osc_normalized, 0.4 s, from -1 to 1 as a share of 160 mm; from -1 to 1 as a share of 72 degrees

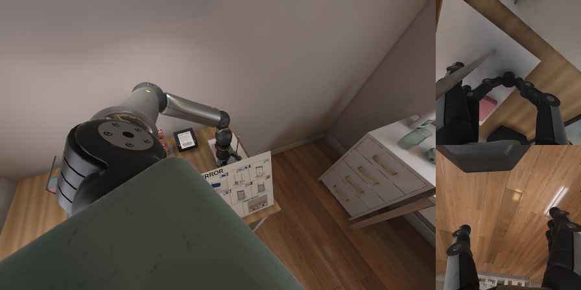R 92 -351 487, 0 -12 -99, 100 4 -1, 126, tips 0 -79 143, 23 77 145, 0 78 144, -23 78 145. L 446 393 811, 5 -1 -100, -98 -18 -5, 19, tips 0 20 144, 23 -81 144, 0 -17 145, -23 -78 145. Base. Head 49 53. Camera 102 57 1602, 40 45 -80, 75 -66 0

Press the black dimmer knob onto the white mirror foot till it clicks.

[0.000, 0.000, 0.000, 0.000, 0.000, 0.000, -1.00, 0.000, 0.000, 0.000, 0.000, 0.000, 0.000, 0.000, 0.000, 0.000, 0.000, 0.000, 0.000, 0.002, -0.002, -0.032, 0.000, 0.000, 0.000, 0.94, 0.000, 0.000, 0.000, 0.000, 0.000, 0.000, 0.000, 0.000, 0.000, 0.000, 0.000, 0.000, 0.000, 0.000, 0.000, 0.000, 0.000]
